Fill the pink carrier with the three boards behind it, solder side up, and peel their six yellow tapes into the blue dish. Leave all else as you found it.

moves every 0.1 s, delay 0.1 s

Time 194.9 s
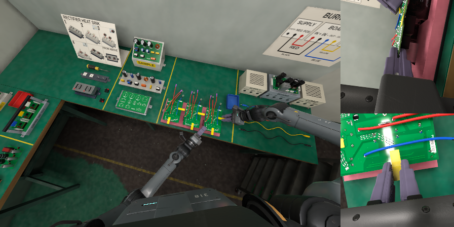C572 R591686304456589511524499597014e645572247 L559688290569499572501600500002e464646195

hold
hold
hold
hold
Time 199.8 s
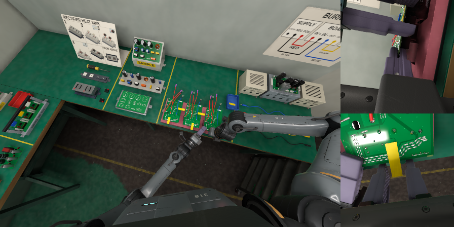C572 R570691278502600509597500477028e632581267 L559688290569500572500600500002e464646195

hold
hold
hold
R500500500500500500472
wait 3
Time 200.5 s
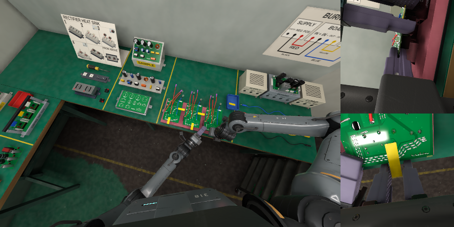C572 R570691279502600509597500477015e633581267 L559688290569500572500600500002e464646195

hold
hold
R500499499495500501500
R500496499488500502500
R500493499483500504500
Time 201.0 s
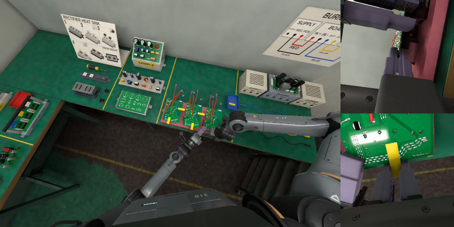C572 R570691278501600506597500477014e632581267 L559688290569500572500600500002e464646195

R500491499482500504500
R500491499486500503500
hold
hold
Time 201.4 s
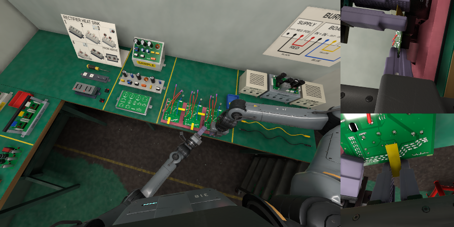C572 R570688278496598480597500476014e630579270 L559688290569500572501600499002e464646194

hold
hold
hold
hold
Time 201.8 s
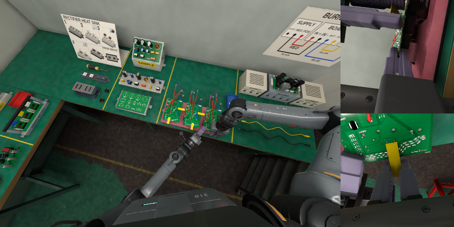C572 R570687278495598480597500477014e631579270 L559688290570500572500600500002e463646195

hold
R500501501
hold
hold
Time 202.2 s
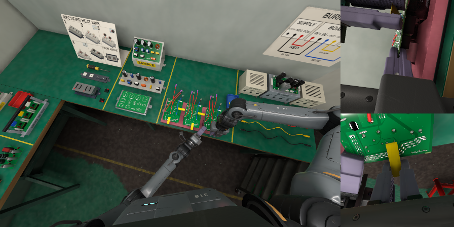C572 R570687278495598480597500476014e631579270 L559688290570500572500600500002e463646195

hold
R507488508
R515476517
R525477529499500500500
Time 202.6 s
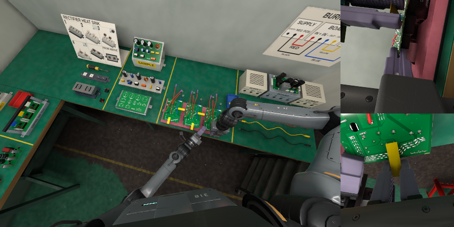C572 R571685279495598480597500477014e631578270 L559688290570500572500600500002e464646195

R533484539498500500500
R538491545
R539497547499500500500e496494506
R539500546499500500500e492496511
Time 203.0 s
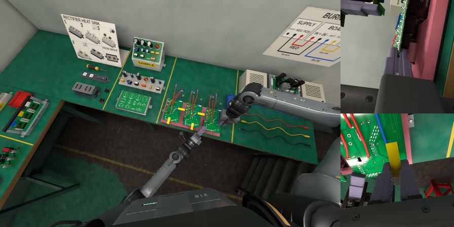C572 R584678295495598478597500476014e634573267 L559688290570500572500600500002e463646195

R540501546499500500500e488496515
R540500546499500500500
R540500546
R538505544499500500500
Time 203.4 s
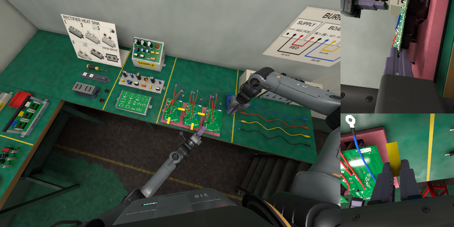C572 R602678315494597476597500476014e629572274 L559688290570500572500600500002e463646195

R535512540e462510533
R525524531e459521528
R516535520e458535522
R508537507e465536513
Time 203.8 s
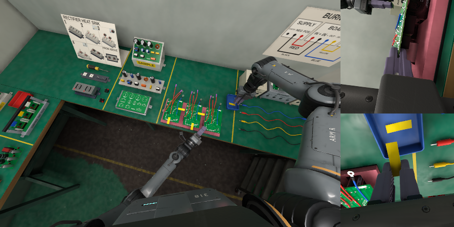C572 R616683333493597475597501476014e613577287 L559688290570500572500600500002e463646195

R502529502e476527506
R500517500e488515502
R500507500e496505501
hold
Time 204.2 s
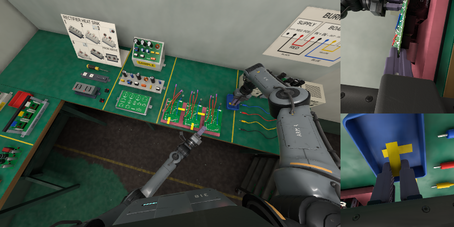C572 R618695335494597475597500476014e601589290 L559688290570500572500600500002e464646195

hold
R500500500500499500514 L500500500500500500522
hold
hold
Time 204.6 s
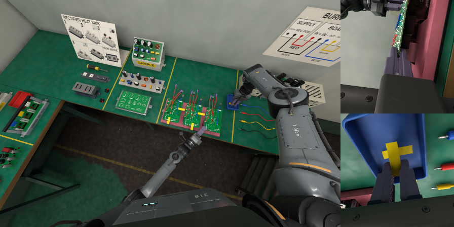C572 R618695335494597475597500477014e601589290 L559688290569500572500600500002e464646195

hold
hold
hold
hold
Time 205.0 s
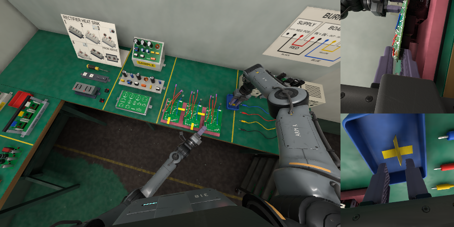C572 R618695335494597475597500477028e601589290 L559688290569500572500600500024e464646195

hold
R500498499 L499500499
R499486499 L489500489
R496471498500498502500 L477500478
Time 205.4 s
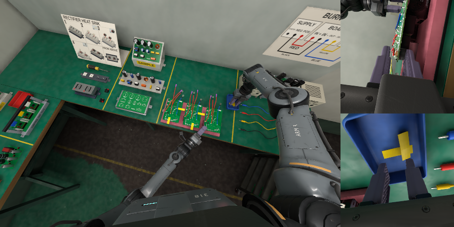C572 R618695335494597475597500477028e602589290 L559688290569500572500600500024e463646195

R484467493503490508500 L463501475
R470469489507481514500e549472470 L453500479
R460478487512474517500 L446500491
R455489486515471519500 L441500506e463498489
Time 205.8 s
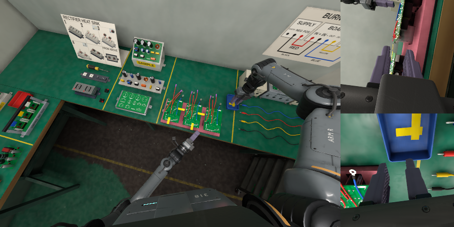C572 R611682332487597479599512492028e618576283 L544688281569500572500600500024e450647183

R452495485516470520500 L441499518
R451496484518469519500 L447499523
R452497483521470517500 L473500527
R453497483522471516500 L503500529
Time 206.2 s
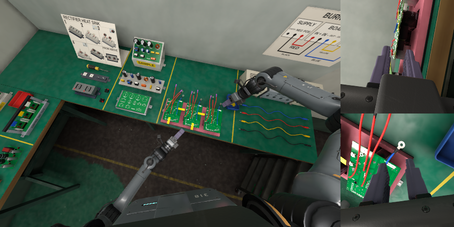C572 R591678326467594492585533541028e632573270 L519688286570500572500600500024e435646181

R454495484524471515500 L521500527
R454495484526472513500 L522500522500499500500
R453497483527474512500 L513500513
R453500483528475511500
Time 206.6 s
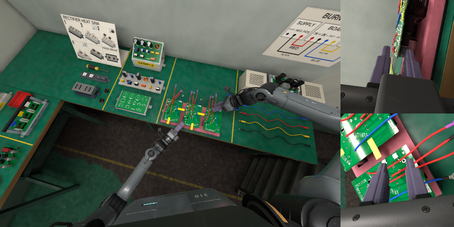C572 R571676319448585507550524583028e639574260 L524688298569499572500600500024e440648191

R466512487521482508500
R483528493511491504500e492513510
R494532498505497502500
R498526499
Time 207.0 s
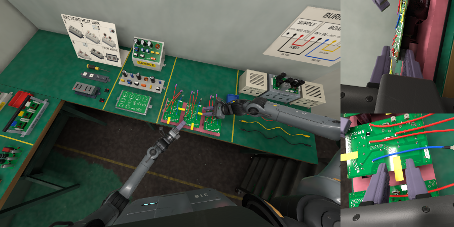C572 R556681314436575515524501597028e638578259 L525688299569500572500600500024e441648192

R500516498
R501506499
hold
hold
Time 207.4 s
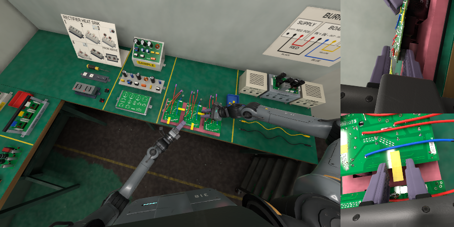C572 R556688313435574516524500597028e636582261 L525688299569500572500600500024e441648192

hold
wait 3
R499500500
hold
hold
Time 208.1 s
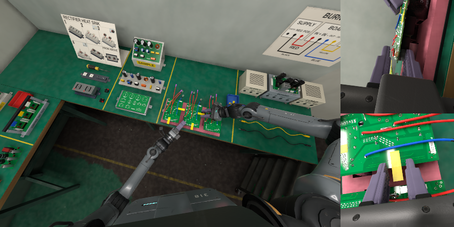C572 R556688313435574516524500597028e636582261 L525688299569500572500600500024e441648192

hold
R500500500500500500472 L500500500500500500476
hold
hold
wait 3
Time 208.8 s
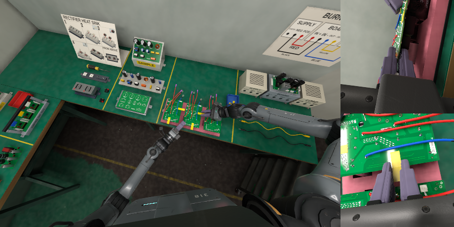C572 R556688313435574516524500597014e636582261 L525688299569500572500600500002e441648192

R500499500499500497500
R500498500497500490500
R500496500496500484500
R500494500495500482500
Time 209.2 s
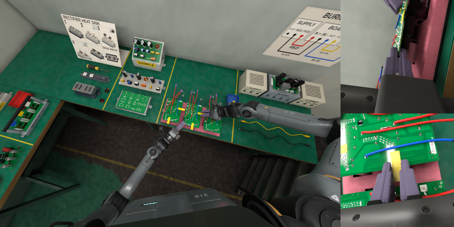C572 R556688313441579515524500597014e636581263 L525688298569500572500600500002e441648192

R500493501496500485500 L500500501
R500495501498500492500
hold
hold
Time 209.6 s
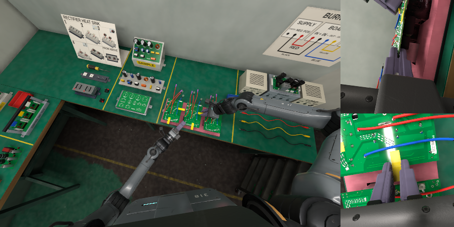C572 R556686313459591510524499597014e632578269 L525688299569499572501600500002e441648192

hold
hold
hold
R511487505
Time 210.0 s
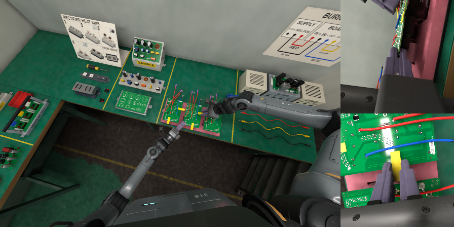C572 R556686313459591510524500597014e632578269 L525688299569500572500600500002e441648192

R524476511500500499500
R542478518499500496500
R555488523498499494500
R561495526498500493500e502490500
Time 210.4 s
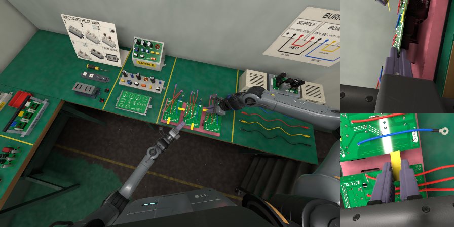C572 R566678318461592510524499597014e636574265 L525688299569500572500600500002e441648192

R562500526498500492500
R563501526498500492500
R563501526498500492500
R562504526498500492500
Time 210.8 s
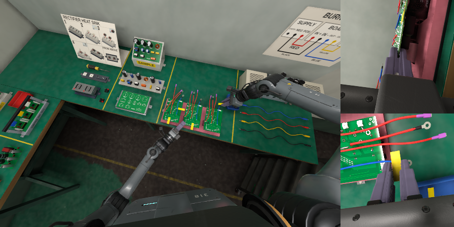C572 R594677329471596507524500597014e636570265 L525688299569500572500600500002e441648192

R558510524498500492500
R543524518499500494500
R527538511500500496500
R512539505500500497500
